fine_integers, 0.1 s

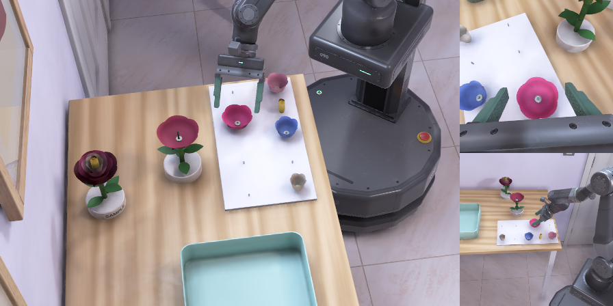R 570 -105 78, 61 23 -76, 37 -93 1, 88. Camera 1585 596 1477, -50 -36 -79, -54 84 -4
57019,-10472,7763,-27904,-5332,-10279,8835

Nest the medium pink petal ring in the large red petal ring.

57072,-10442,7366,-27906,-5339,-10228,8835
